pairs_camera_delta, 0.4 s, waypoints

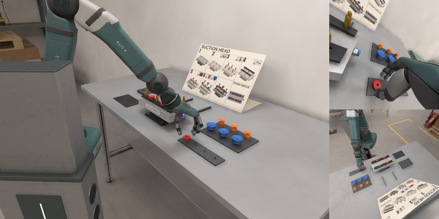R 87 85 907, 0 90 43, 99 -5 11, 37, tips 15 21 124, 24 72 125, 7 73 125. Base. Camera 511, -1 -90 -43

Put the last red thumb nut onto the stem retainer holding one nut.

position x=-1 y=+23 z=+10 rotation rx=+0.0 ry=+0.0 rz=-0.1 grip=-1 thumb thumb_x=+0 thumb_y=+0 thumb_z=+0 index index_x=+0 index_y=+0 index_z=+0 middle middle_x=+0 middle_y=+0 middle_z=+0 | base forward=+0 left=+0 turn_left=+0.0
